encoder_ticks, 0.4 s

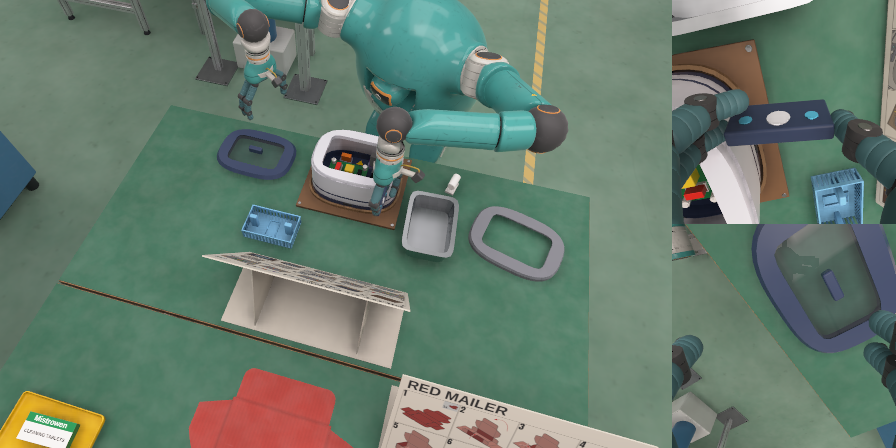R joints 113 83 -53 119 -69 105 -102, 424 -233 174, 0 0 -100, 98 -19 0, 109, tips 0 -63 145, 12 62 146, -12 62 147. L joints 139 75 -91 108 -73 88 68, 501 194 155, 9 4 -100, 99 12 9, 58, tips 0 38 145, 12 -30 146, -12 -43 147. Torso joints 352. Base. Camera 1092 468 1100, -42 -30 -86, -58 82 0
3332,2993,1439,3402,1267,3243,888,109,0,-63,145,12,62,146,-12,62,147,3626,2896,1009,3281,1221,3051,2826,58,0,38,145,12,-30,146,-12,-43,147,352,0,0,2048

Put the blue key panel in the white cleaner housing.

3332,2993,1440,3402,1267,3243,888,108,0,-64,145,12,62,146,-12,63,146,3628,2893,1020,3282,1226,3061,2775,46,0,31,144,12,-31,146,-12,-30,145,353,0,0,2048
